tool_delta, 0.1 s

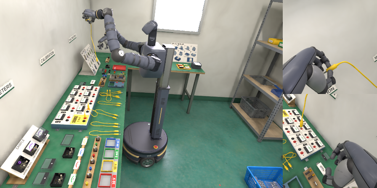R -332 525 1786, 11 98 -17, -85 0 -52, 14, tips 17 27 106, 17 67 107, 6 44 74, -10 40 66, -21 39 60. L -405 224 1480, -55 75 35, 76 63 -17, 0, tips 18 -36 105, 19 -56 107, 7 -45 63, -11 -43 56, -22 -42 51. Base. Camera 902, 4 49 87, 100 -9 0

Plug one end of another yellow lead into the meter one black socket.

R500500500500500500501t500499500i500500500m500500499r500500499l499500500 L500500500t504482490i504519486m500500500r500501500l501500500 B500500511
